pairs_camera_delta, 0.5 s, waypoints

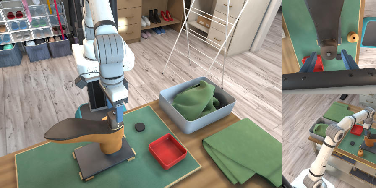R -86 57 639, -3 77 64, -49 -57 66, 63. Camera 679, 3 -76 -64

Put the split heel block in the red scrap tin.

position x=-1 y=+17 z=+15 rotation rx=-0.3 ry=-0.6 rz=-0.1
